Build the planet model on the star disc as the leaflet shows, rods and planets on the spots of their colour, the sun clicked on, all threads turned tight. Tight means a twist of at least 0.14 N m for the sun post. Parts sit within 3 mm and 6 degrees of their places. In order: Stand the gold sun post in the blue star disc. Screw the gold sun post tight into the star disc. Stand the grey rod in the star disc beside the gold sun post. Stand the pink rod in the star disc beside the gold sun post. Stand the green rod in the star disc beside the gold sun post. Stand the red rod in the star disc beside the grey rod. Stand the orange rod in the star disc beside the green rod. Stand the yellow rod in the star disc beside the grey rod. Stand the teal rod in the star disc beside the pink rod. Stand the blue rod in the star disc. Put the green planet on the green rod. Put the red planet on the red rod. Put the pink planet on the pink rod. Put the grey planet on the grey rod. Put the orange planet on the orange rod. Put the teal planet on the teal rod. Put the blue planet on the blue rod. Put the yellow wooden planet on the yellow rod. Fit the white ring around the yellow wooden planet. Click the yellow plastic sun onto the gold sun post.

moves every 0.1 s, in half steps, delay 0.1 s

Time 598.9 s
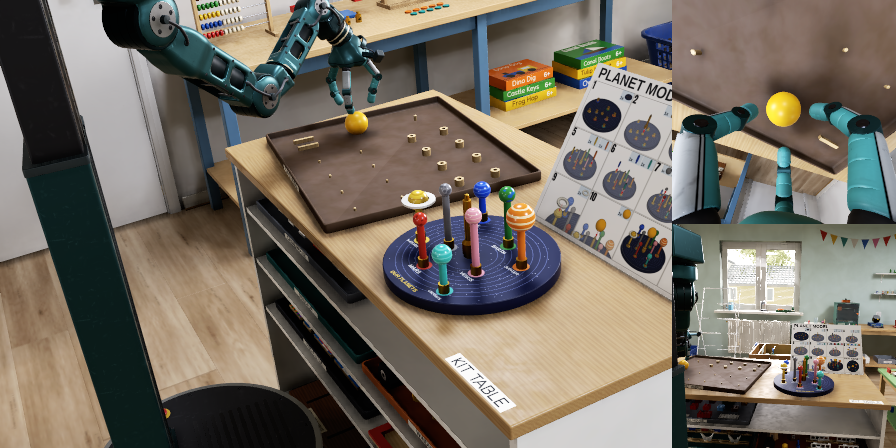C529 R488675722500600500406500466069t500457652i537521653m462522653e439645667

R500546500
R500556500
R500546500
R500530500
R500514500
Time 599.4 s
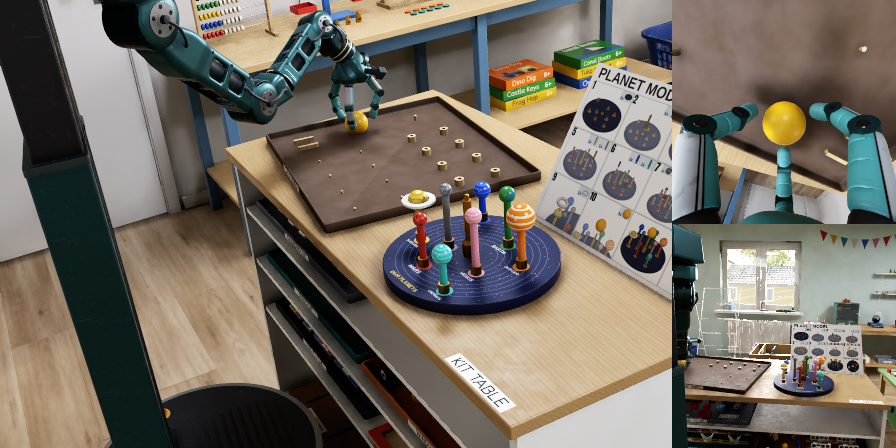C529 R488685723499600500406500466069t500457652i537521653m462522653e437648664

hold
hold
Rt500503500i497498500m503498500
Rt500508500i492496500m508496500
Rt500503499i496498499m504498499
Rt500513497i483490495m517490495
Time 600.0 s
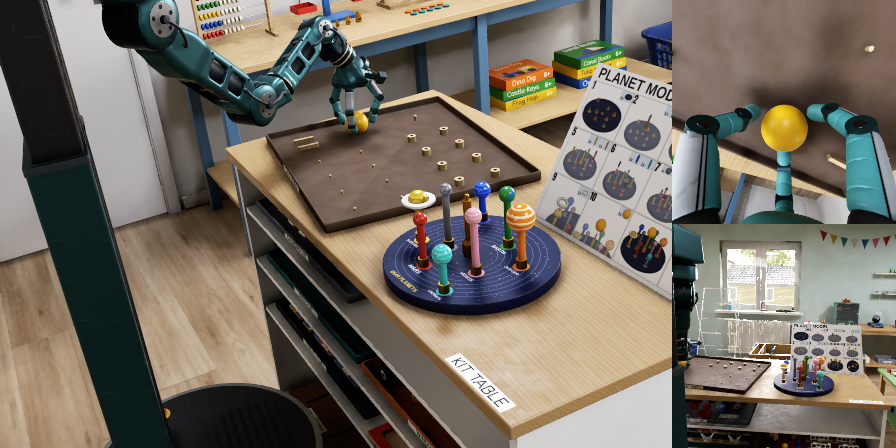C529 R488687723500600500406500466060t500462652i533519653m467519653e437649664

Rt500504500i497498500m503498500
Rt500499501i500500501m500500501
Rt500511497i486492495m514492495
Rt500523491i471483485m529483485
Rt500530487i464479478m536479478
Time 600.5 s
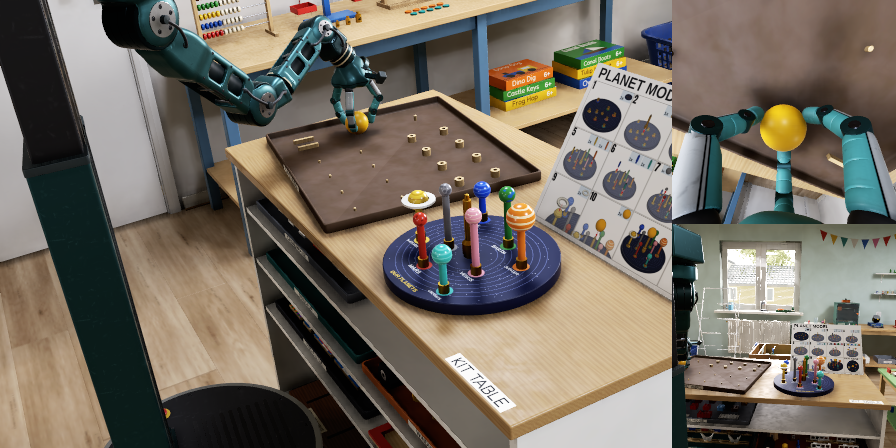C529 R488687723500600500406500466050t500465652i528516652m472516652e437649664

R500494500i465480479m534480479
R500486500m533481480
R500480500t500528488i466480480m533481481
R501476496
R510466482498504500500
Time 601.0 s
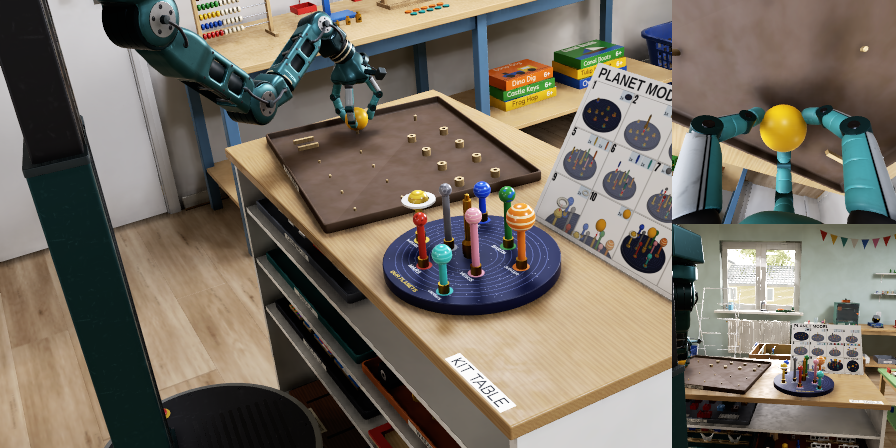C529 R488684723500600500406500466048t500466651i528516651m473516651e437648664

R523456464498510500500
R536456441500516500500
R547462420500518500500t500527488i467481481m532481482
R552468409500520500500
R552472407500522502500
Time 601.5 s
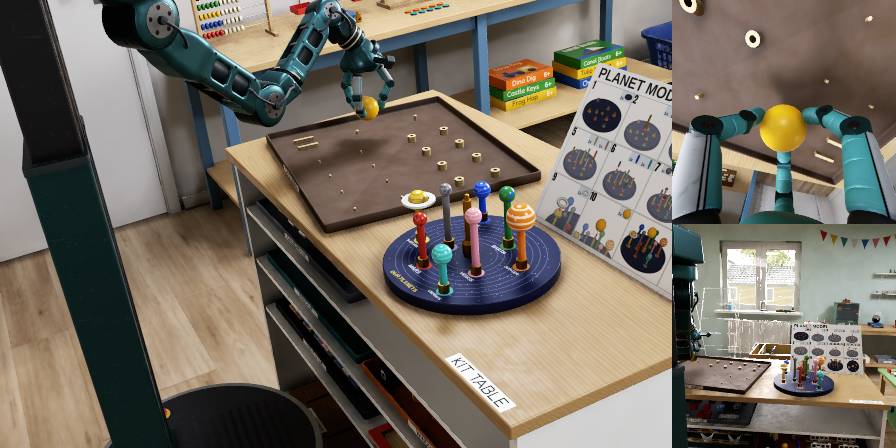C529 R497674708500600500403500477048t500466651i528516651m473516651e442648661

R550474407498522502500i466480480m533481481
R548476406498522500500
R547478404498522500500
R547478404500522500500
R545478404500522500500
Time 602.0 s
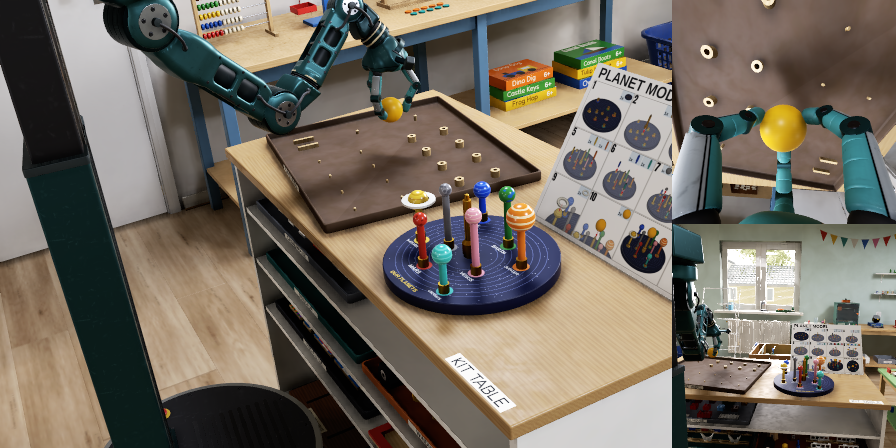C529 R510667683500600500400500497048t500466651i528516651m473516651e450649651

R543478401498522500500
R541478401498522500500
R537478400500522500500
R535478399500522500500
R533478399498522500500
